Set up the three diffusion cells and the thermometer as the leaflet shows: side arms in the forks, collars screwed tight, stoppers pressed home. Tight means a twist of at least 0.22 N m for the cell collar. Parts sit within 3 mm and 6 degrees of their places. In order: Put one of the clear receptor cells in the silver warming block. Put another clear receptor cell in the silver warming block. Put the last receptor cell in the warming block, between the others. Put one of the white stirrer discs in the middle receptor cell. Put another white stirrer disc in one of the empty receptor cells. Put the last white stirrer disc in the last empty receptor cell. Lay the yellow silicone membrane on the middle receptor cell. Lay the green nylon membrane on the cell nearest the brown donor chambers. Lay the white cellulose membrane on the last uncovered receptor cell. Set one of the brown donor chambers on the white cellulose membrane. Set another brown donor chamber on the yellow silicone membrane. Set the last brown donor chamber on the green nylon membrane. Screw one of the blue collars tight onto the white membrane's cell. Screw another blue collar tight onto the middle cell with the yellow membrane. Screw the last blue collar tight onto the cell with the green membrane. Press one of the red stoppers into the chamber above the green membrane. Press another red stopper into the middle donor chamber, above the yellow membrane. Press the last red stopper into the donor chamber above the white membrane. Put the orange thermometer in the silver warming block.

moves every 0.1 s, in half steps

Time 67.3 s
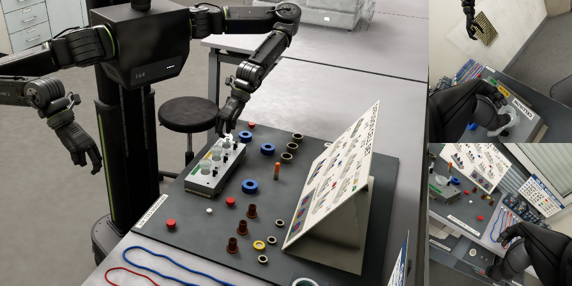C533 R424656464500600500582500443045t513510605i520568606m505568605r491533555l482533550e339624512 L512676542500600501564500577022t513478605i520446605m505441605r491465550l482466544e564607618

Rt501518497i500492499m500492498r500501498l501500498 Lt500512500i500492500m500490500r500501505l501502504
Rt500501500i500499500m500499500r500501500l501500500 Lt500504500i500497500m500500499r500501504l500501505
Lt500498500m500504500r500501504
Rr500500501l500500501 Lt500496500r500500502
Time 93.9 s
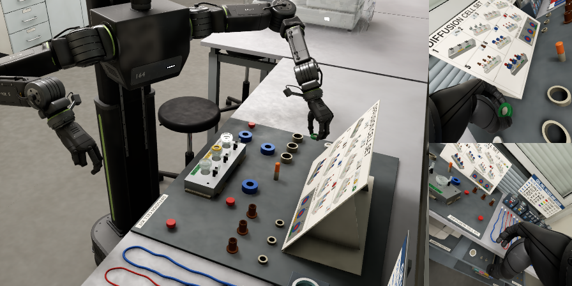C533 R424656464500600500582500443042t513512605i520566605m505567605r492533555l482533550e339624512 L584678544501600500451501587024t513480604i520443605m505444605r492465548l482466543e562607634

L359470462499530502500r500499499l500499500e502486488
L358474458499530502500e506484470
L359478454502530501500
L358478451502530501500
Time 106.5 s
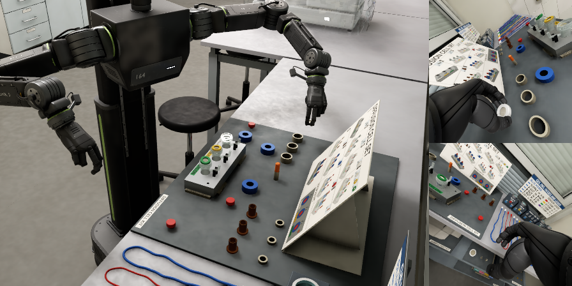C533 R424656464500600500582500443042t513512605i520566605m505567605r492533555l482533550e339625512 L583673559500600500508500600023t513479604i521446606m505443605r492465547l482466543e557610647

Lr499499500
hold
hold
R497488501e500486500 L499488502e501484498
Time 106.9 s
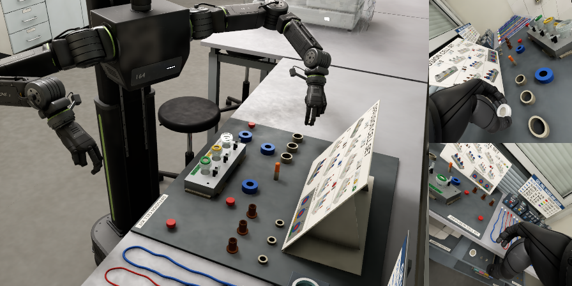C533 R424656464500600500582500443042t513512605i520566605m505567605r492533555l482533550e339625512 L583673559500600500509500600023t513479604i520445606m505442605r491465547l482465543e557610647

R497472501e500468500 L499472502e501468498
R497452501e501452498 L499452502e501452498
R499440502e501446496 L497440501e500448500
R499440502e501446496 L497438501e500446500
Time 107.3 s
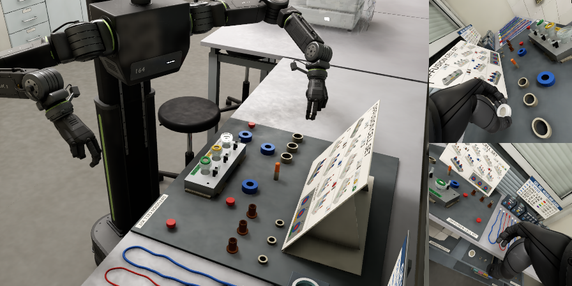C533 R424649464500600500582500443042t513512605i520566605m505567605r492533555l482533550e339619512 L583666559500600500509500600023t513479604i520445606m505442605r491465547l482465543e557604647

R499450502e501448498 L497450501e501450498
Re500460500 L499468502e501460496
hold
hold
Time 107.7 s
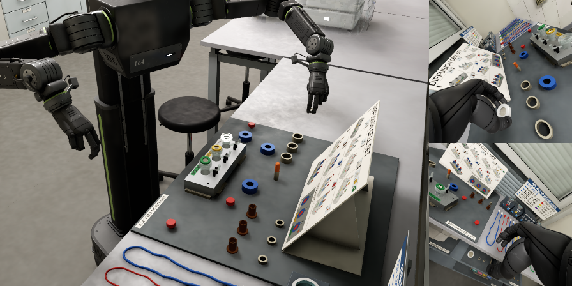C533 R424644465500600500582500443042t513512605i520566605m505567605r492533555l482533550e339613512 L583661559500600500509500600023t513479604i520445606m505442605r491465547l482465543e557598647

hold
hold
L497498501
B500497502
B501490507
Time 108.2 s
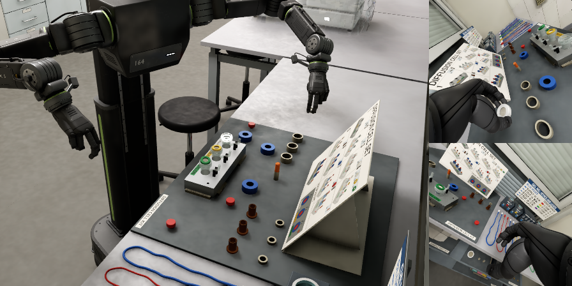C533 R424644464500600500582500443042t513512605i520566605m505567605r492533555l482533550e339612512 L583661560500600500508500600023t513479604i520445606m505442605r491465547l482465543e557597647

B501479515
B502468523
R491502495 B503458530
B504450536
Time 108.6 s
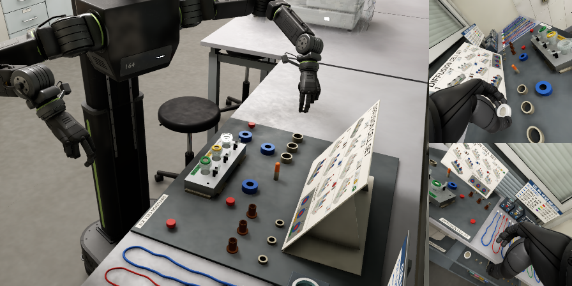C533 R423644454500600500586500449042t513512605i520566605m505567605r492533555l482533550e336612498 L574661560500600500501500600023t513479604i520445606m505442605r491465547l482465543e545597645

B504443541
B505438545
B506434548
B506432549
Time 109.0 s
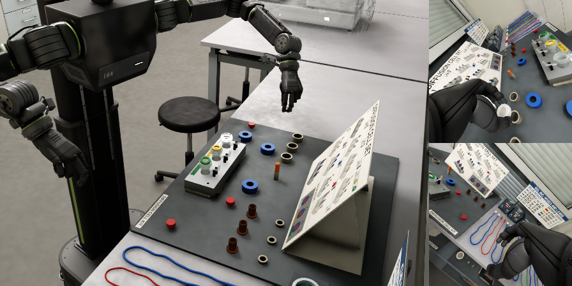C533 R423644434500600500592500461042t513512605i520566605m505567605r492533555l482533550e331612468 L560661560500600499488501599023t513479604i520445606m505442605r491465547l482465543e520597641

B506431550
B506432549
B506435547
B505441543
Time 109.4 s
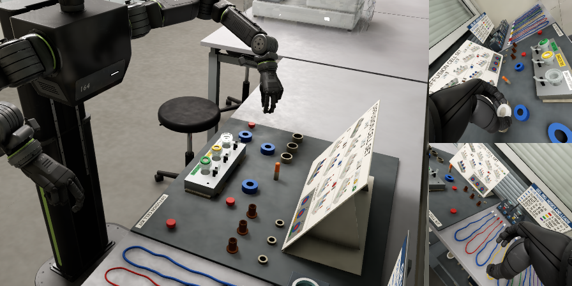C533 R426644413500600500597500474042t513512605i520566605m505567605r492533555l482533550e331612434 L544661556500600500475500597023t513479604i521445606m505442605r491465547l482465543e493597632

B504447538
B503455532
B503464526
B502474519
